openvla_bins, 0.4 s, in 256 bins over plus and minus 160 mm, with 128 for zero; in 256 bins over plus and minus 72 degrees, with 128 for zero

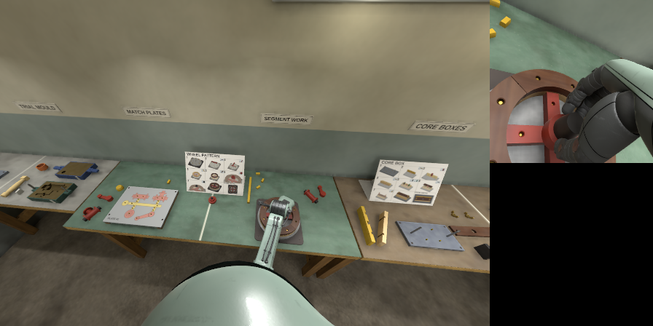R 201 280 931, 1 71 70, 58 -58 58, 36, tips 19 29 148, 31 83 150, 9 84 150, -14 48 79. Base. Head -9 45. Camera 955, 0 -71 -71

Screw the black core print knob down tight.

128 128 128 128 96 96 80 128 128 128 128 128 128 128 128 128 128 128 128 128 128 128 128 128
